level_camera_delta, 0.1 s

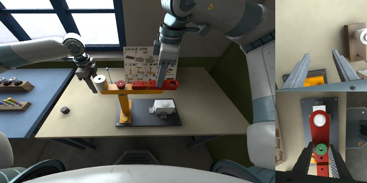R 96 278 295, 0 100 0, -18 0 -98, 38. L -257 423 388, 0 100 0, -1 0 100, 57. Base. Head 0 50. Camera 565, 0 77 64, 100 0 0

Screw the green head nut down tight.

R500500500500504500500 L500500500500500500500 B500500500 E500500
